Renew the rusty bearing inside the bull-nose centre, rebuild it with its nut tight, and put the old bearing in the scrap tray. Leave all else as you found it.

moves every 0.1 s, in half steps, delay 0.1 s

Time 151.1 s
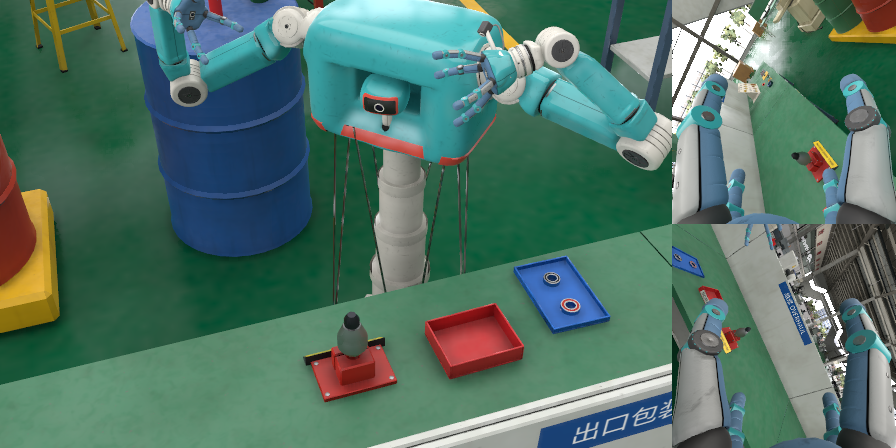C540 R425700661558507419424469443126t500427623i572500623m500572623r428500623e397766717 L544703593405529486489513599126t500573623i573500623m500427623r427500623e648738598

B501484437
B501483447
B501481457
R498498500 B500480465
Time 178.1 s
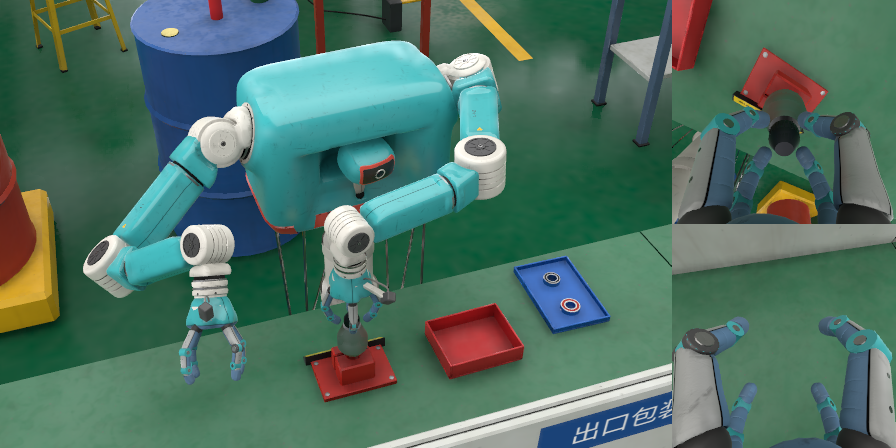C540 R440767478503574433424545547089t500449623i551500623m500551623r449500623e386766545 L499783524500600501497501400041t500527623i527500623m500473623r473500623e559726563

L500496502500606502500
L500496502498608500500
L500496502498606500500
L500498502500606500500
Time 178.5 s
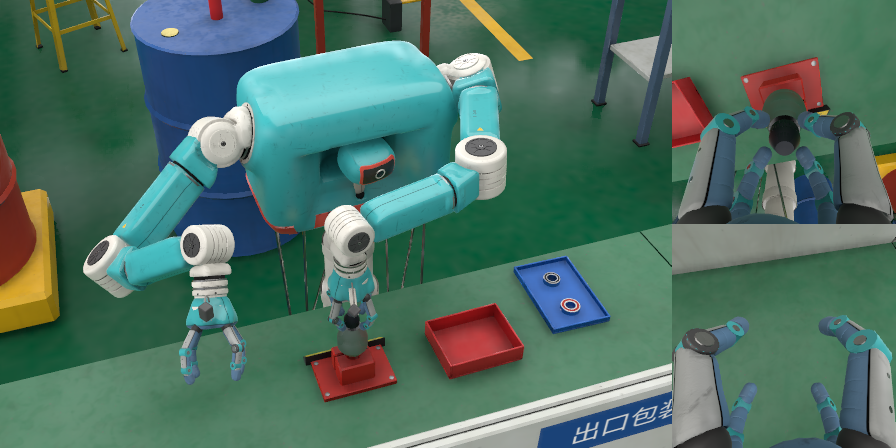C540 R440767478503574433424545547089t500449623i551500623m500551623r449500623e386766545 L499783524500600500426500433041t500527623i527500623m500473623r473500623e559726563

L500498502500606500500
L500498502500606500500
L500498502500606500500e500510500
L500498502500606502500
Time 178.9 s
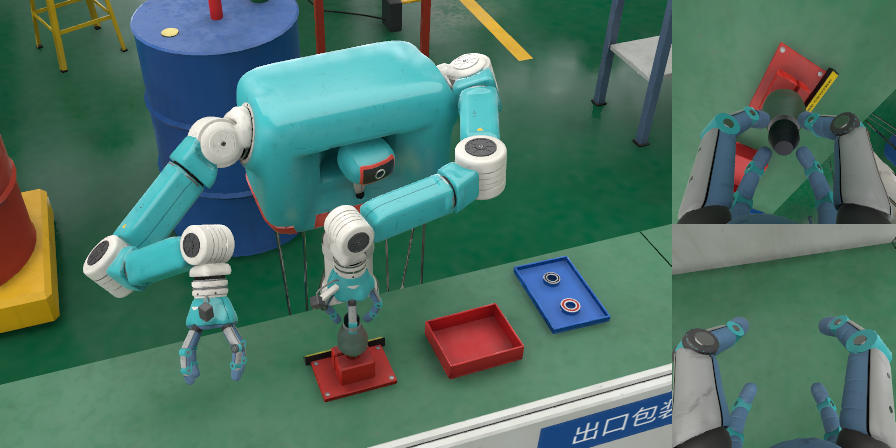C540 R440767478503574433424545547089t500449623i551500623m500551623r449500623e386766545 L499783524500600500400500506041t500527623i527500623m500473623r473500623e559726563

L500496502500606502500
L500496500500606500500
L500498502498608500500
L500498502498606500500
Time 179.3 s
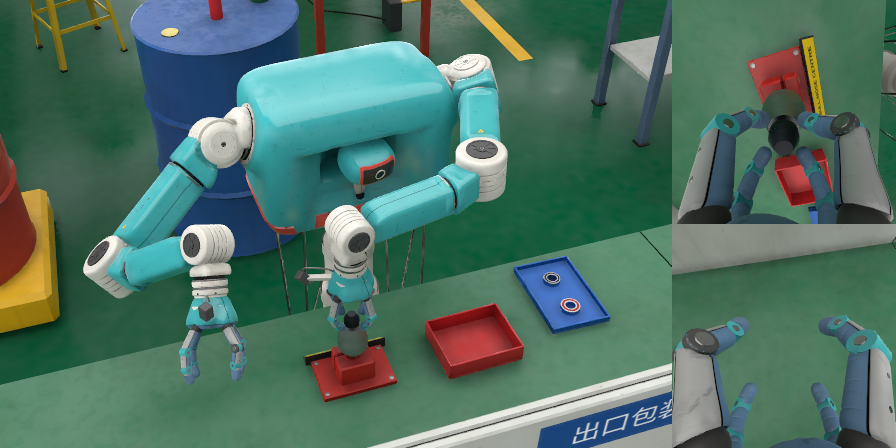C540 R440767478503574433424545547089t500449623i551500623m500551623r449500623e386766545 L499783524500600500435500576041t500527623i527500623m500473623r473500623e559727563

L500498500500606500500
L500498502500606500500
L500498502500598500500
L500496502500562500500
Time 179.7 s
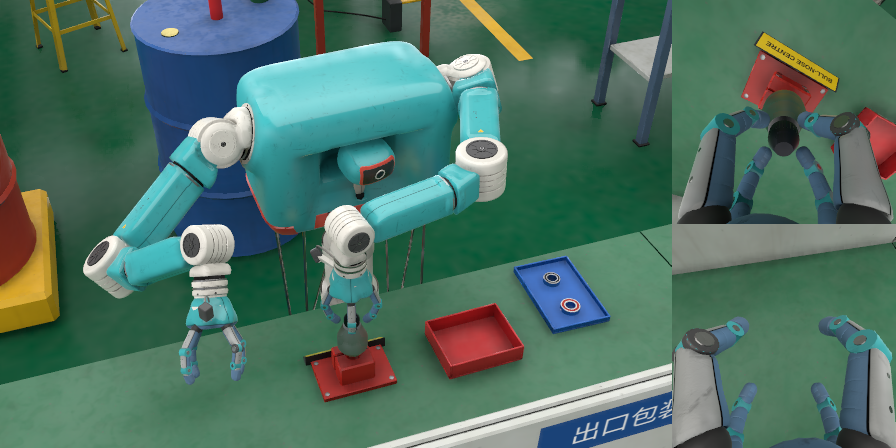C540 R440767478503574433424545547089t500449623i551500623m500551623r449500623e386766545 L498783524500600500509500600041t500527623i527500623m500473623r473500623e560727563

L500496502500522500500
hold
hold
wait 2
L500500502
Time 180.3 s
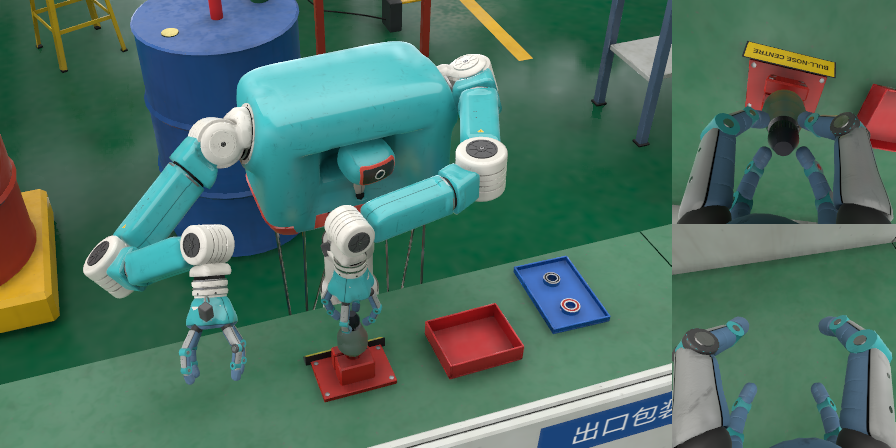C540 R440767478503574433424545547089t500449623i551500623m500551623r449500623e386766545 L499783524500600500527500596041t500527623i527500623m500473623r473500623e560727563

hold
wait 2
Lt500495500i495500500m500505500r504500500
L500498502500498500500
Lr504500500
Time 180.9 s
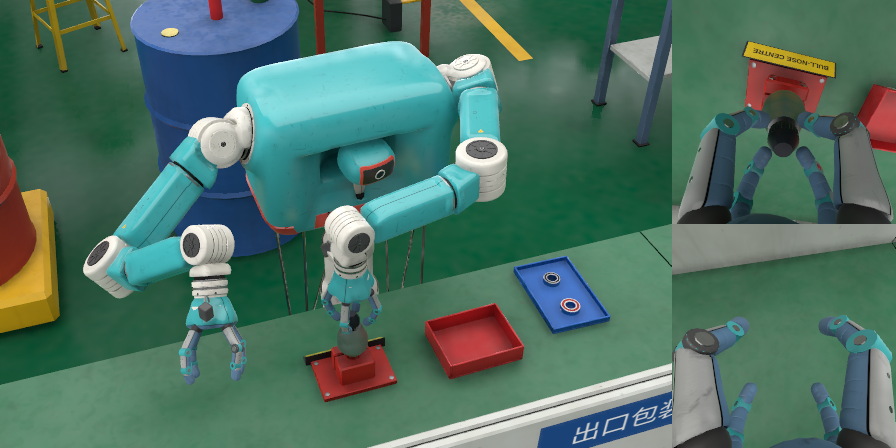C540 R440767478503574433424545547089t500449623i551500623m500551623r449500623e386766545 L499783524500600500527500596039t500526623i527500623m500473623r473500623e560727563

L500498500500498500500t500495500i495500500m500505500r505500500
L500498500500496500500t500495500i495500500m500505500
L500498502500488500500i495500500m500505500r505500500
L500496502500452500500t500501500i499500500m500503500r505500500
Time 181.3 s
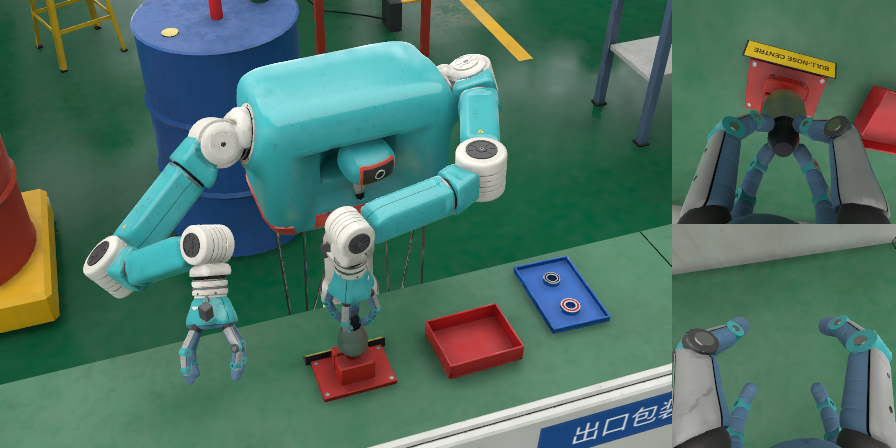C540 R440767478503574433424545547089t500449623i551500623m500551623r449500623e386766545 L499784524500600501525500597028t500520623i521500623m500479623r479500623e559727563

L500496502500414500500m500500499r502500500
L500498502500398500500t500486493i481500490m500520490r518500491
L500498502500396500500t500474485i465500477m500534477r532500477
L500496502500394498500t500475485i465500476m500534476r533500476
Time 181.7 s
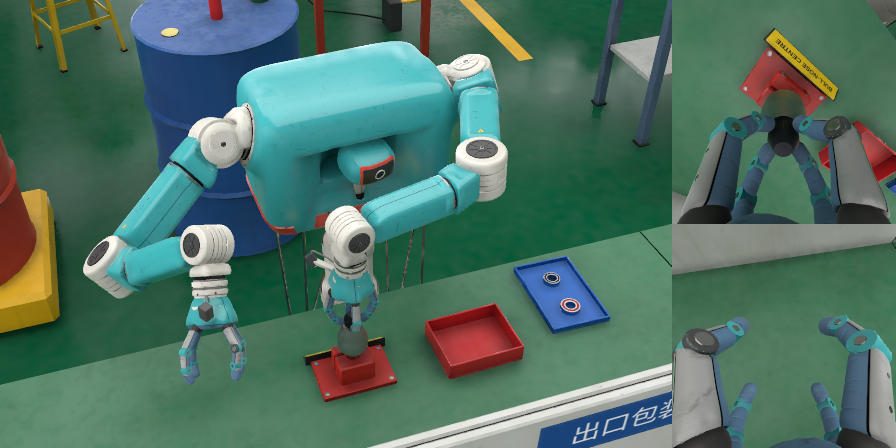C540 R440767478503574433424545547089t500449623i551500623m500551623r449500623e386766545 L499784524500600500472500596026t500520623i520500623m500480623r481500623e560727563

L500496502500394498500i467500477m500533477r532500478e500504502
L500494502500394500500r531500478
L500494502500394500500
L500494502500392500500
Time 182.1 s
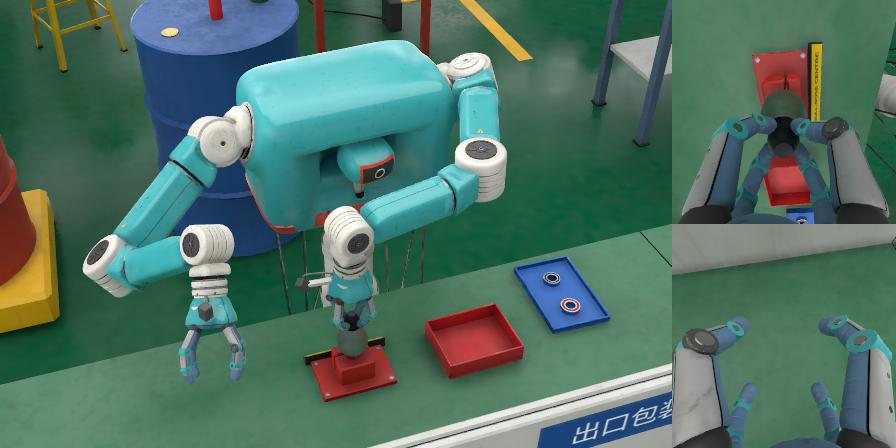C540 R440767478503574433424545547089t500449623i551500623m500551623r449500623e386765545 L498784524500600500412500547023t500518622i519500622m500481622r482500622e559727563

L500494502500394500500
L500494502500394500500
L500494502500394500500
L500494502500394500500
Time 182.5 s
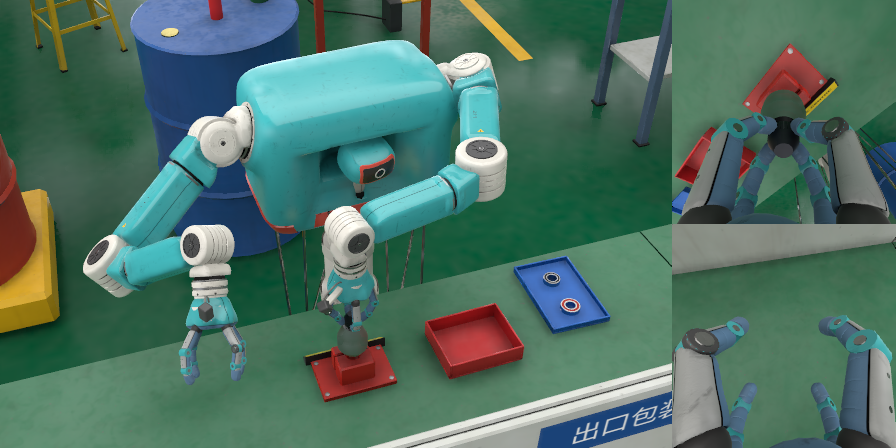C540 R440767478503574433424545547089t500449623i551500623m500551623r449500623e386765545 L498784524500600500405500468023t500518622i519500622m500481622r482500622e559727563

L502494502500392500500
L502494502500394500500
L500494502500394498500t500475484i466500475m500535475r533500476
L500494502502394500500t500472481i463500470m500538470r536500471e498506500
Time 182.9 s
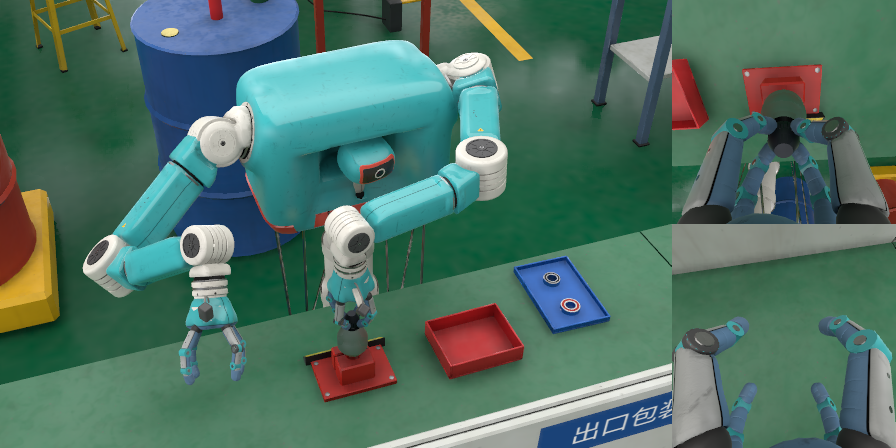C540 R440767478503574433424545547089t500449623i551500623m500551623r449500623e386765545 L498784524500600500457500410023t500518622i519500622m500481622r482500622e560726563

L502494502500394500500t500473482i463500472m500537471r535500473
L502494502500394500500t500477486i468500478m500533477r531500479
L500494502500394500500t500475484i466500476m500535475r533500476
L500494502500394500500t500476485i467500477m500534476r532500477
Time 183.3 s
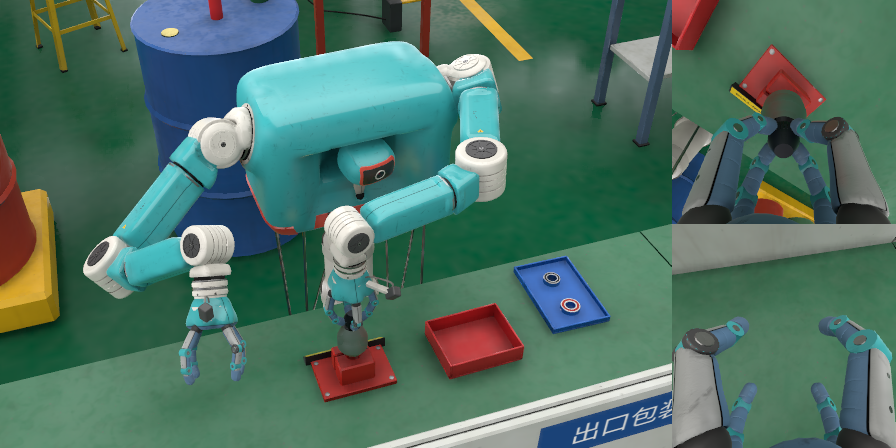C540 R440767478503574433424545547089t500449623i551500623m500551623r449500623e386766545 L499783524500600500535500406023t500518622i518500622m500481622r482500622e559727563

L500494502500394500500i468499478m500533477r531499479
L500494502500392500500t500477486
L500494502500394500500
L500494502500394500500
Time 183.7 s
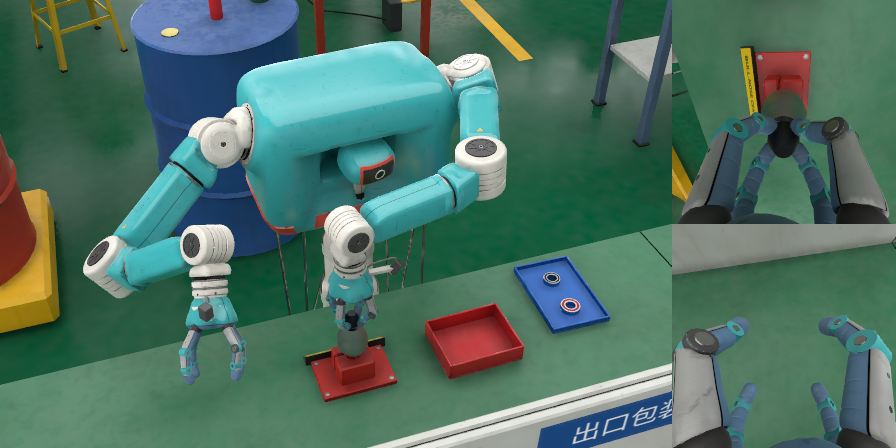C540 R440767478503574433424545547089t500449623i551500623m500551623r449500623e386766545 L499783524500600500592500460023t500518622i518500622m500481622r482500622e559726563

L500494502500400500500
L500494502500438500500
hold
hold
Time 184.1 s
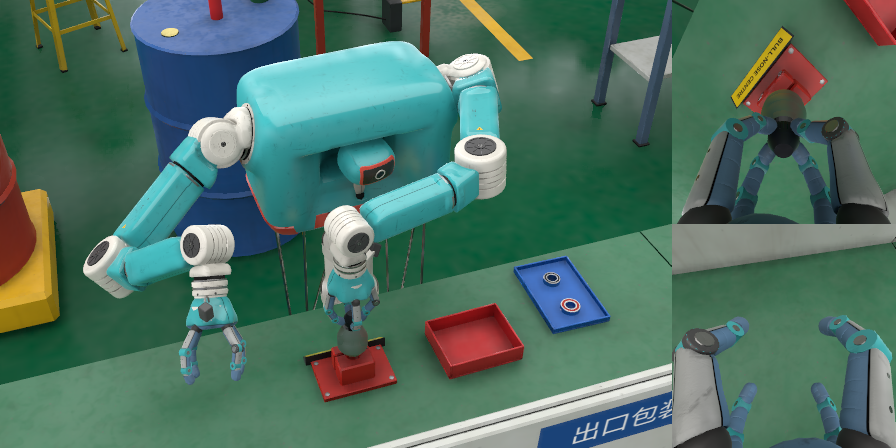C540 R440767478503574433424545547089t500449623i551500623m500551623r449500623e386766545 L499783524500600500597500525023t500518622i518500622m500481622r482500622e559725563

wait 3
L500492502
L500490502
Lt500475484i466499476m499535474r533499476
Lt500472481i463499471m499538470r536499472
Lt500470478i460499466m499541465r539499467
Lt500475484i466499475m499535474r533499476
L500492502t500491496i487500494m500514494r513500494
L499492504500502500500t500501500i501500500m500499500r499500500
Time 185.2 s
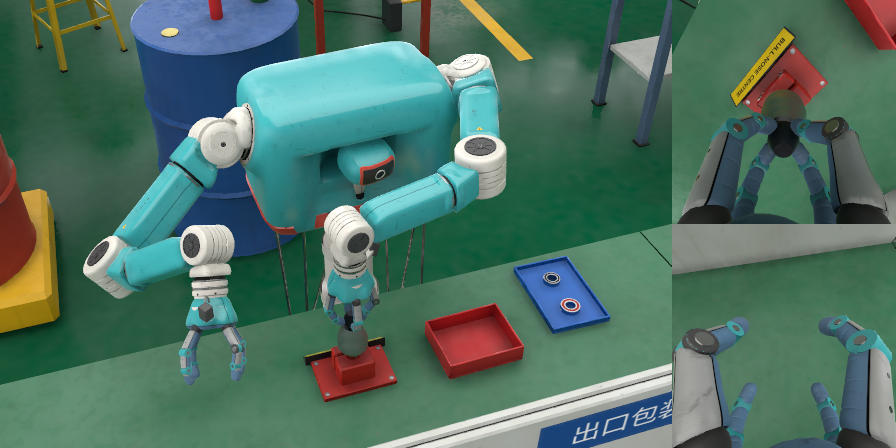C540 R440767478503574433424545547089t500449623i551500623m500551623r449500623e386766545 L499783524500600500597500526023t500518622i519500622m500482622r482500622e559725563

Lt500502500i502500500m500498500r498500500
L500494502500512500500t500503500i503500500m500497500r497500500
L500496502500548500500t500504499i503500499m500497499r497500499
L500498502500584500500t500506500i506500500m500494500r494500500
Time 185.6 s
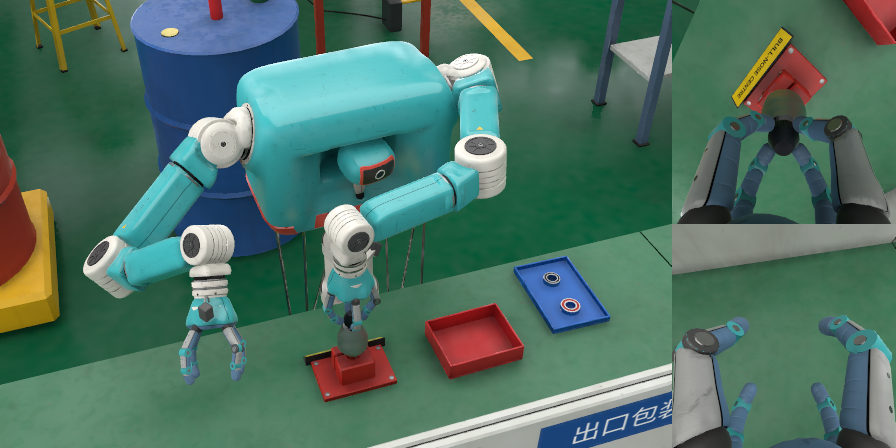C540 R440767478503574433424545547089t500449623i551500623m500551623r449500623e386766545 L499783524500600500599500517030t500521623i522500623m500478623r479500623e559725563

L500498502500602500500i505500500m500495500
L500498502500606500500
L500498502500608500500
L499498504500608500500
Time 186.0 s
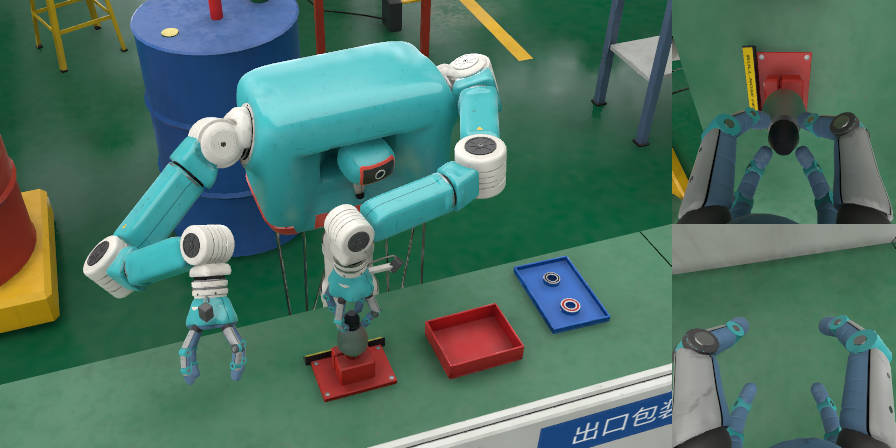C540 R440767478503574433424545547089t500449623i551500623m500551623r449500623e386766545 L499783524500600500583500444040t500527623i527500623m500473623r474500623e559725563

L500498502500606500500
L500498502500606502500
L500498502500606502500
L500498502498606500500
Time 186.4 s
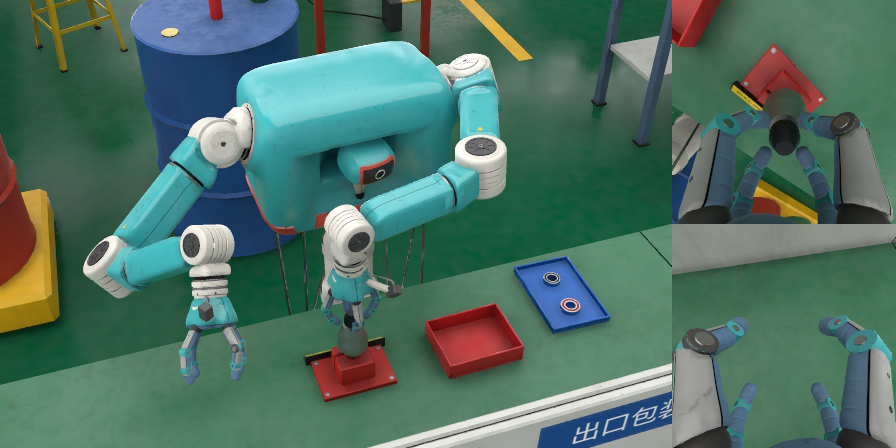C540 R440767478503574433424545547089t500449623i551500623m500551623r449500623e386766545 L499783524500600501517501401040t500527623i527500623m500473623r473500623e559726563

L500496502498606500500
L498496502500606500500
L500498500500606500500
L500498502500606500500
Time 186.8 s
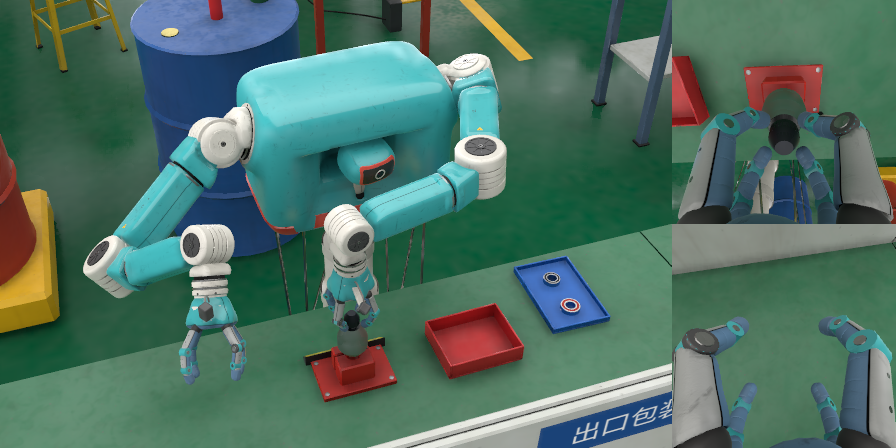C540 R440767478503574433424545547089t500449623i551500623m500551623r449500623e386766545 L498783524500600500441501419040t500527623i527500623m500473623r473500623e559726563

L500498502500606500500
L500496502500606502500
L500496502500606502500
L500498502498606500500
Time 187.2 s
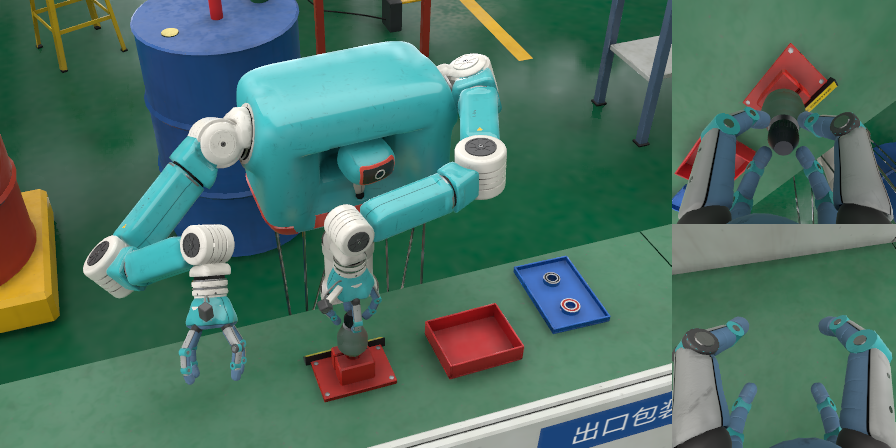C540 R440767478503574433424545547089t500449623i551500623m500551623r449500623e386766545 L499783524500600501401500487040t500527623i527500623m500473623r473500623e559726563

L500498502498606500500e502508500
L500496502500606500500
L500498502500606500500
L500498502500606500500
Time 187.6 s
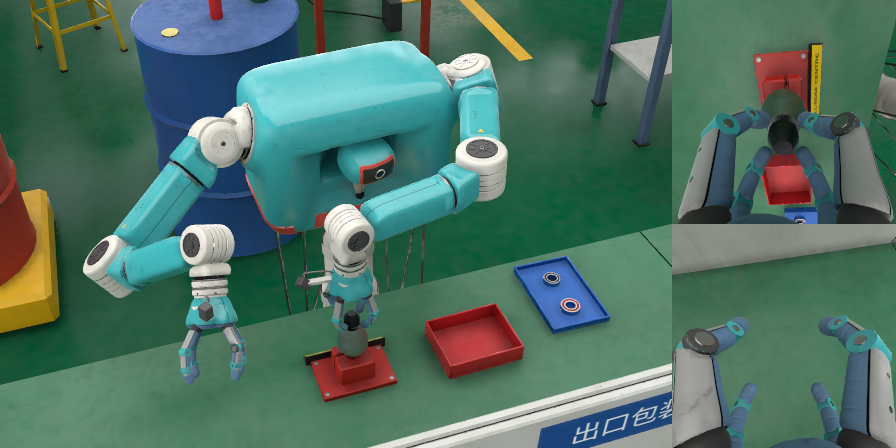C540 R440767478503574433424545547089t500449623i551500623m500551623r449500623e386766545 L499783524500600500421500562040t500527623i527500623m500473623r473500623e560727563

L500498502500608500500
L500498500500606500500
L500498500500606500500
L500496502500598500500
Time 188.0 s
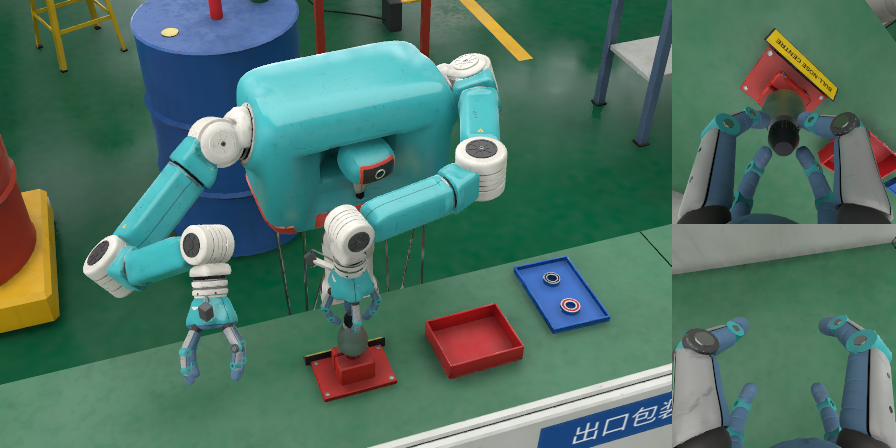C540 R440767478503574433424545547089t500449623i551500623m500551623r449500623e386766545 L499783524500600500491500600040t500527623i527500623m500473623r473500623e559727563

L500496502500560500500
L500496502500522500500
L500498502
hold
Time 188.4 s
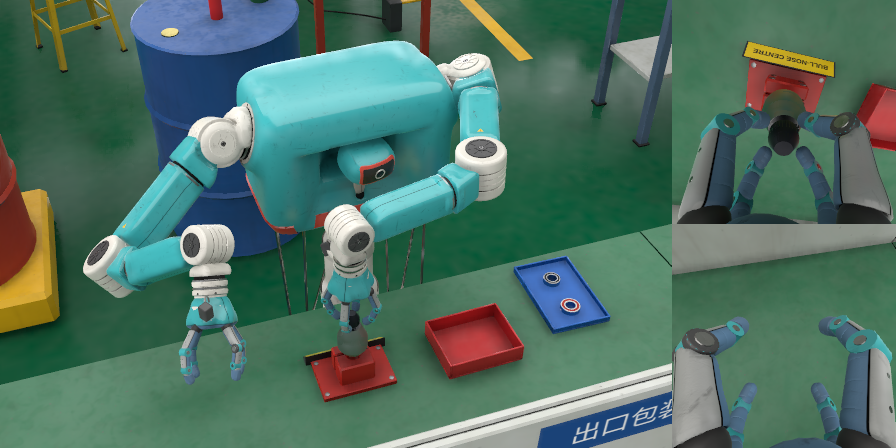C540 R440767478503574433424545547089t500449623i551500623m500551623r449500623e386766545 L499783524500600501528499596040t500527623i527500623m500473623r473500623e559726563

hold
hold
L500498502
L500500502
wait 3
Lt500496500i496500500m500505500r505500500
hold
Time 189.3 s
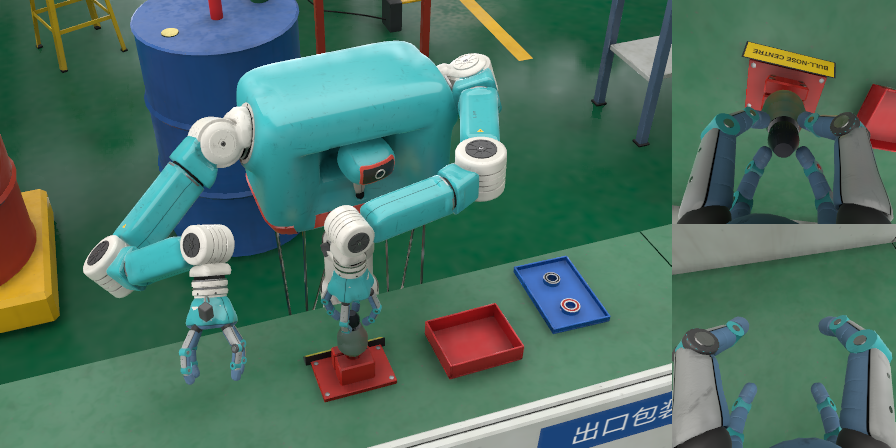C540 R440767478503574433424545547089t500449623i551500623m500551623r449500623e386766545 L499783524500600501527499596040t500527623i527500623m500473623r473500623e559727563

L500498502498498500500t500496500i496500500
Lt500496500i496500500m500505500r505500500
L500496500500496500500t500496500i496500500m500505500r505500500
L500496500500488500500t500496500i496500500m500505500
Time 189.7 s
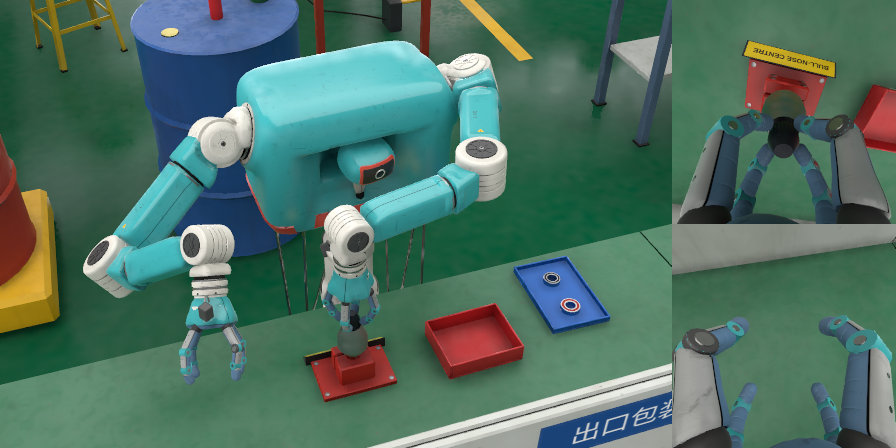C540 R440767478503574433424545547089t500449623i551500623m500551623r449500623e386766545 L499783524500600500526500596030t500522623i522500623m500478623r479500623e559727563

L500498502500452500500t500496500i495500500m500500499
L500498502500414500500t500499500i499500500m500503499
L500498502500398500500t500487493i481500490m500521489r521500489
L500498502500394500500t500475484i466500475m500537474r536500474
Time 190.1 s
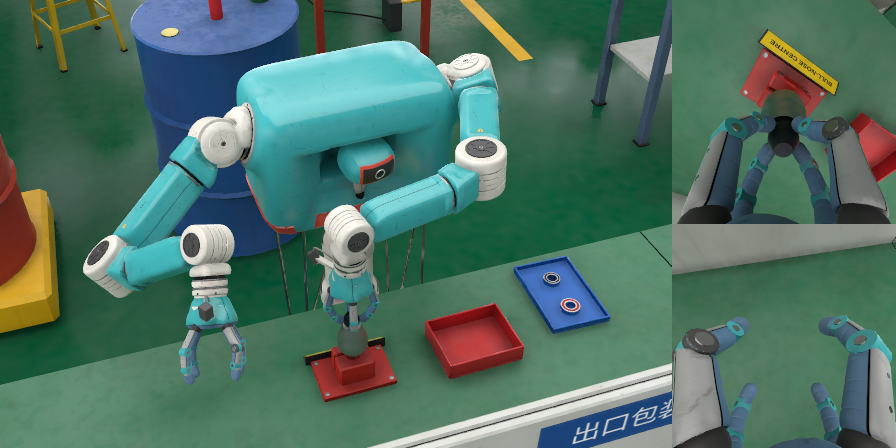C540 R440767478503574433424545547089t500449623i551500623m500551623r449500623e386766545 L499783524500600500482500598027t500520624i521500624m500479623r480500624e559726563

L500496502500394500500t500472481i462500470m500539469r539500469e502506500
L500496502500394500500t500475484i466500475m500536474r535500474
L500494502500394500500t500478486i469500479m500533477r532500477
L500494502500394500500
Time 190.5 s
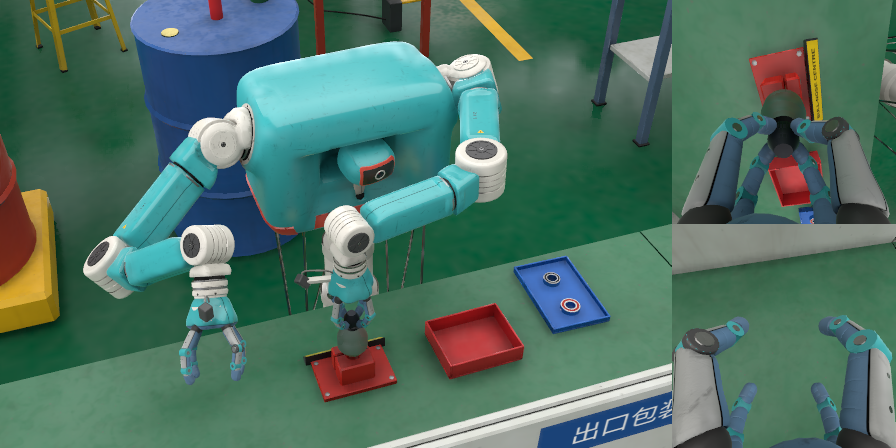C540 R440767478503574433424545547089t500449623i551500623m500551623r449500623e386766545 L499783524500600500417500556023t500518622i519500622m500481622r482500622e559727563

L500494502500392500500
L500494502500394500500
L500494502500394500500
L500494502500394500500
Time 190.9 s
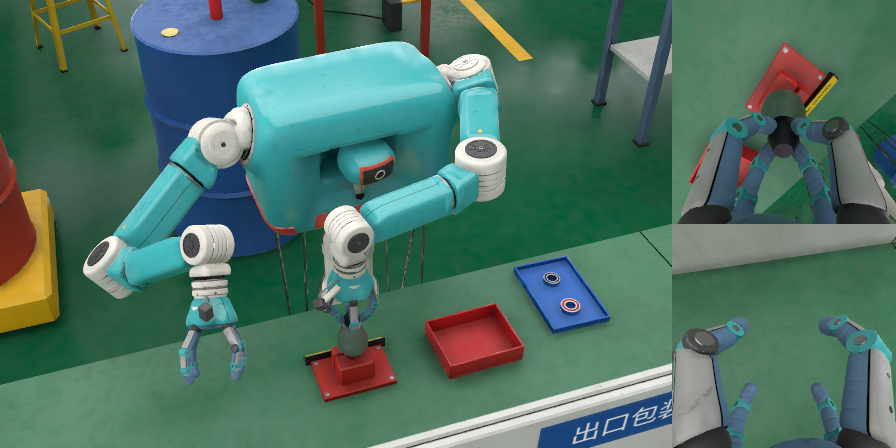C540 R440767478503574433424545547089t500449623i551500623m500551623r449500623e386766545 L498783524500600500402500479023t500518622i519500622m500481622r482500623e559727563

L500494502500394500500
L500494502500394500500
L500494502500394500500e502506500
L500494502500394500500
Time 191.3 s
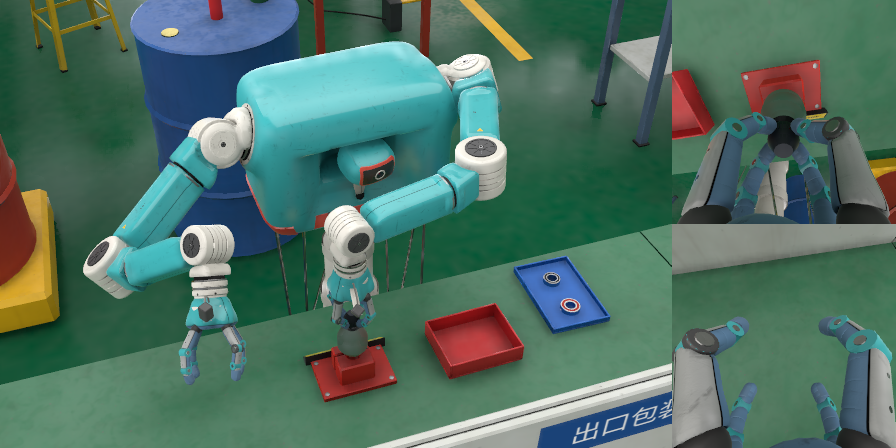C540 R440767478503574433424545547089t500449623i551500623m500551623r449500623e386766545 L498783524500600500448500415023t500518622i519500622m500481623r482500623e559726563

L502494502500394500500
L500494502500394498500
L500494502500392498500
L502494502500394500500
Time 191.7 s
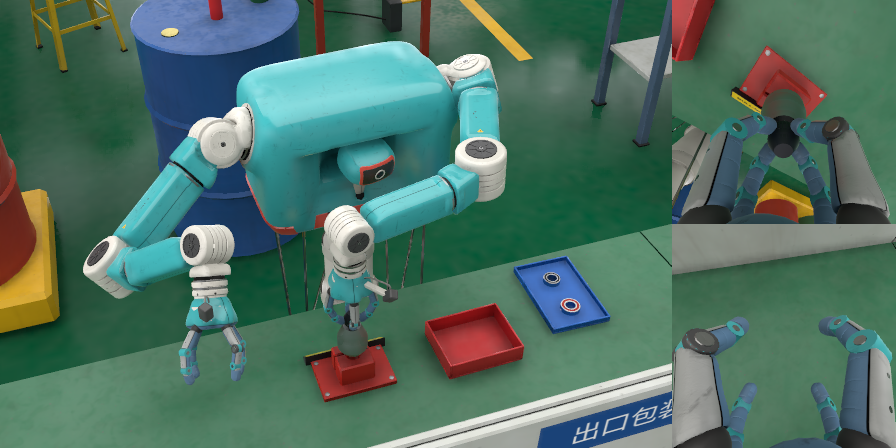C540 R440767478503574433424545547089t500449623i551500623m500551623r449500623e386766545 L498783524500600500525500403023t500518622i519500622m500481623r482500623e559727563

L500494502500394500500
L499494504500394500500t500477485i467500477m500535475r534500475
L499494504500392500500i468500477m500534476r533500476
L499494504500392500500t500478486i469500478m500533477r532500477
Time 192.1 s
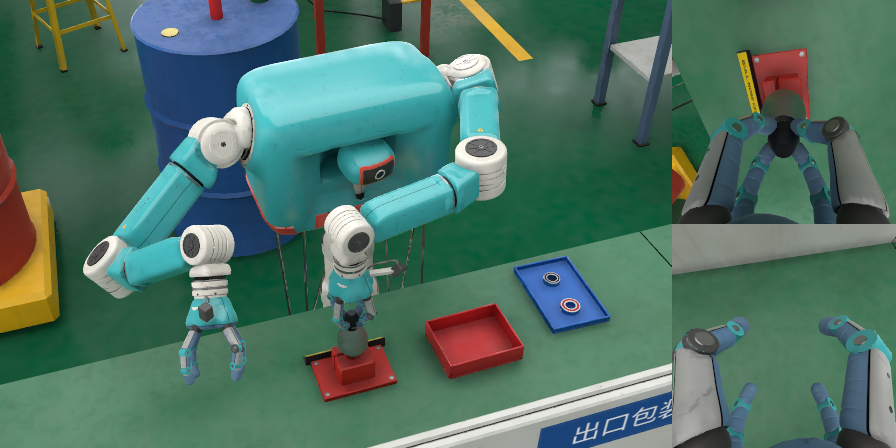C540 R440767478503574433424545547089t500449623i551500623m500551623r449500623e386766545 L499783524500600500587500451023t500518622i519500622m500481622r482500623e559726563

L499494504500394500500
L499494504500400500500i469500479
L499494504502440500500t500476485i467500477m500534475r534500475
L500494502500478500500t500474482i464500472m500538470r537500470
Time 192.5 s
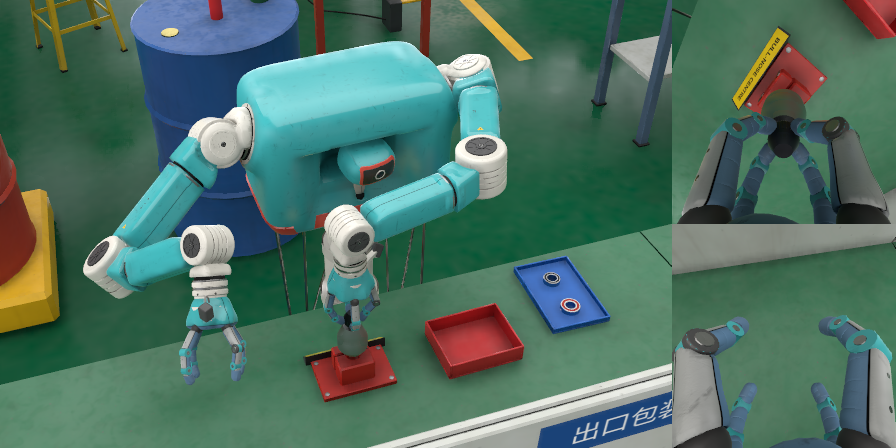C540 R440767478503574433424545547089t500449623i551500623m500551623r449500623e386766545 L499783524500600500597500522023t500518622i519500622m500481623r482500623e560725563

L499494504500496500500t500471479i461500467m500540466r540500465
Lt500476484i466499475m500535474r535499474
Lt500483491i475500486m500526485r526500485
L499494504500502500500t500494497i491500496m500510496r510500496
Lt500501500i501500500m500499500r499500500
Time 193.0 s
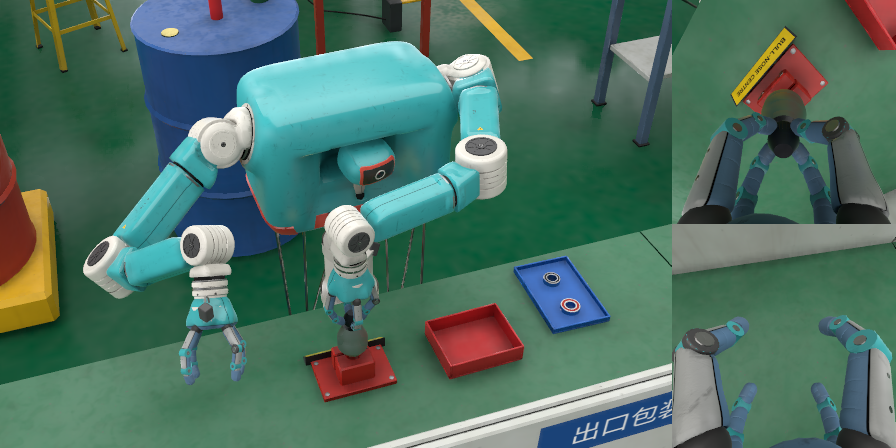C540 R440767478503574433424545547089t500449623i551500623m500551623r449500623e386766545 L499783524500600500596500526023t500518622i519500622m500481623r482500623e560725563

L500496502500504500500t500502500i502500500m500498500r498500500
L500496502500512500500t500503500i503500500m500497500r498500500
L499498504500548500500t500503499i503500499m500497499r497500499
L500498502500586500500t500506500i505500500m500494500r493500500
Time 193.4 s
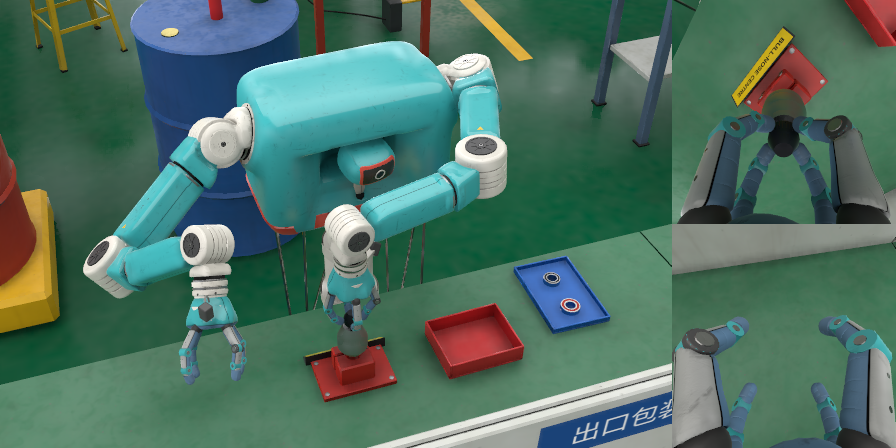C540 R440767478503574433424545547089t500449623i551500623m500551623r449500623e386766545 L499783524500600500598500522029t500521623i521500623m500479623r479500623e559725563

L500498502500602500500m500495500r493500499
L500498502498606500500i504500501r495500500
L500498502498606500500r498500500
L500498500500606500500
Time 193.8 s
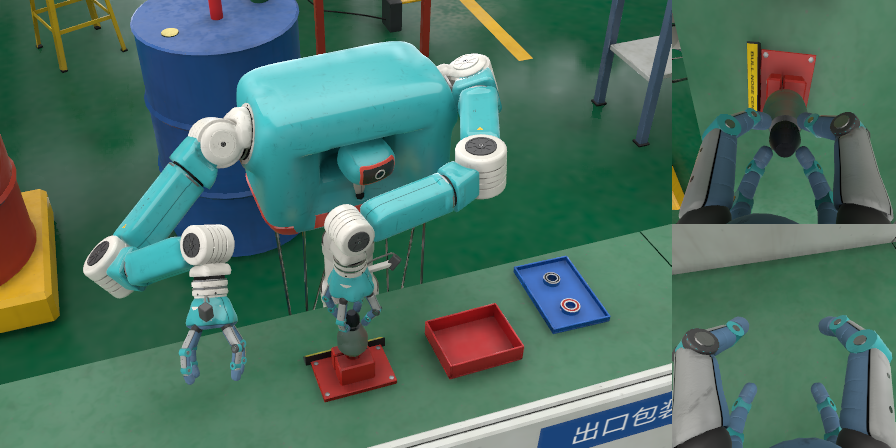C540 R440767478503574433424545547089t500449623i551500623m500551623r449500623e386766545 L498783524500600500588500452039t500526623i526500623m500474623r473500623e560725563

L500498500500608500500
L500496502500608500500e498506500
L500496502498606500500
L500498502498606500500
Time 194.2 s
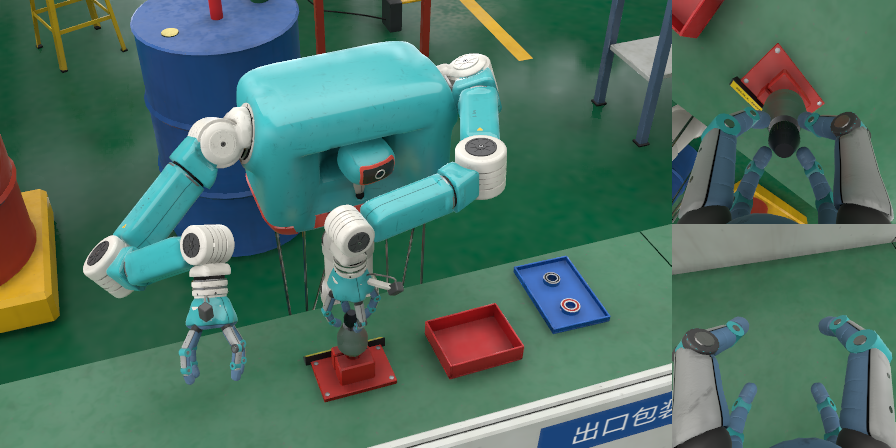C540 R440767478503574433424545547089t500449623i551500623m500551623r449500623e386766545 L499783524500600500526500404040t500527623i527500623m500473623r472500623e559726563

L500498502500606500500
L500496502500606500500
L500496502500608500500
L500498502500608500500
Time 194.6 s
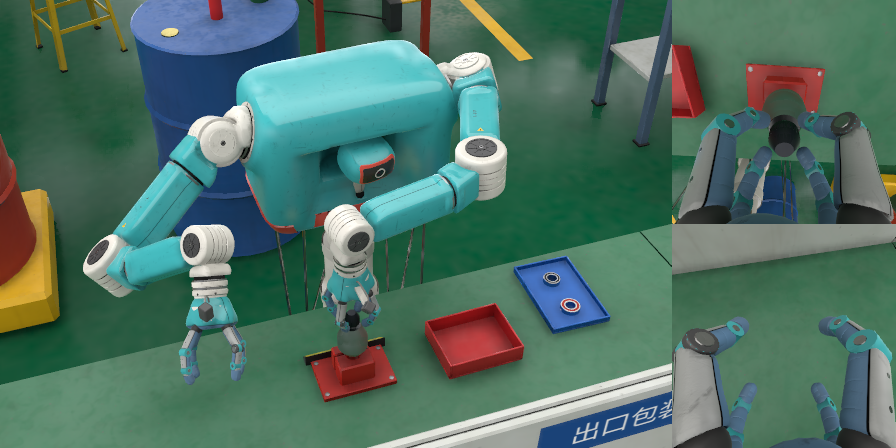C540 R440767478503574433424545547089t500449623i551500623m500551623r449500623e386765545 L499783524500600500449500414040t500527623i527500623m500473623r472500623e559726563

L500498502500606500500
L500498502500606502500
L500496502500606502500
L500496502500608500500
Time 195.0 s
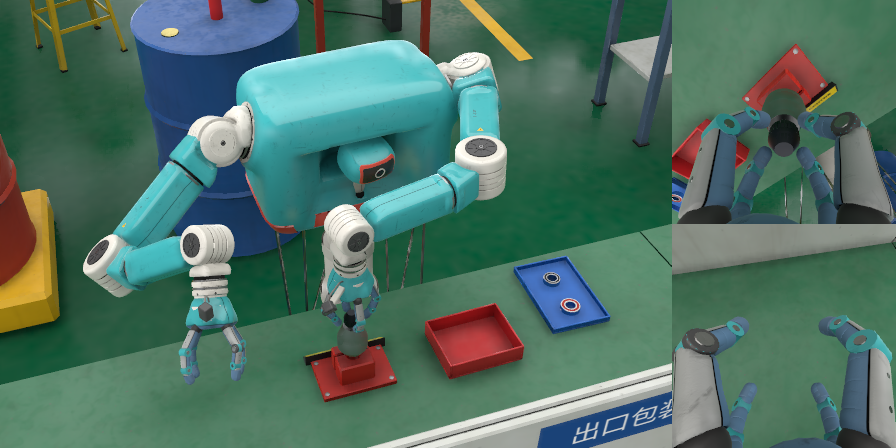C540 R440767478503574433424545547089t500449623i551500623m500551623r449500623e386765545 L499783524500600500403500477040t500527623i527500623m500473623r472500623e559726563

L500498502498606500500
L500498502498606500500
L500498500500606500500e498508500
L500496500500608500500
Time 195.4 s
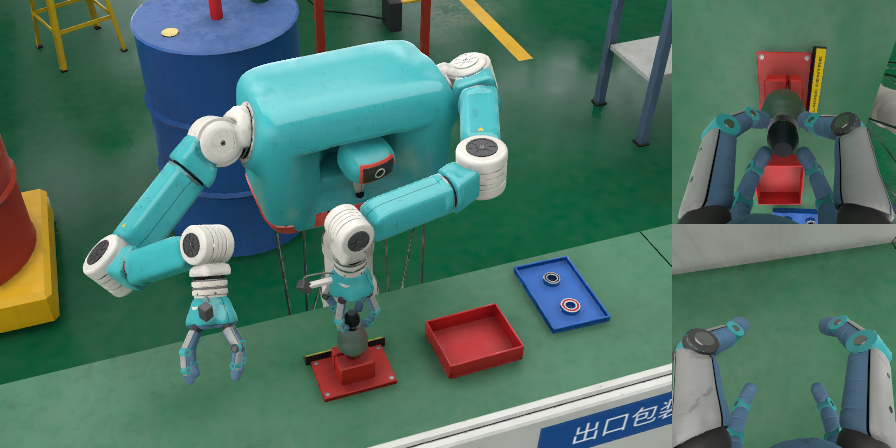C540 R440767478503574433424545547089t500449623i551500623m500551623r449500623e386765545 L499783524500600500416500554040t500527623i527500623m500473623r472500623e560726563

L500498502500606500500
L500496502500606500500
L500498502500606500500
L500498502500600500500
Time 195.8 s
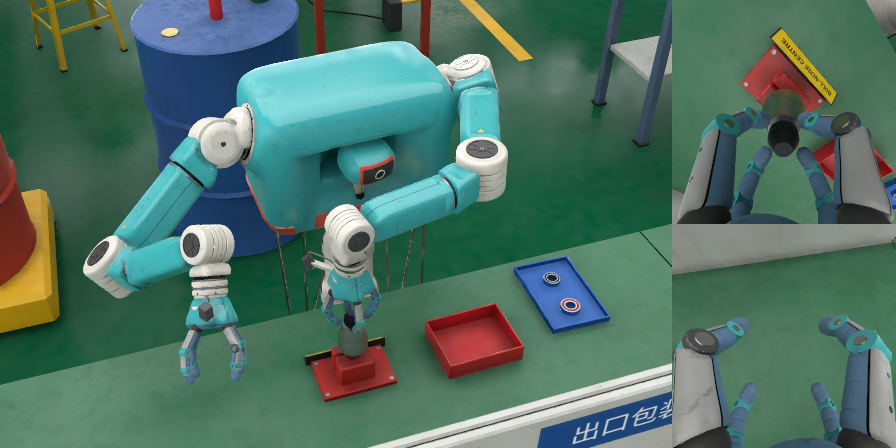C540 R440767478503574433424545547089t500449623i551500623m500551623r449500623e386766545 L499783524500600500481500598040t500527623i527500623m500473623r472500623e560727563

L500498502500562500500
L500498502500522500500
hold
hold
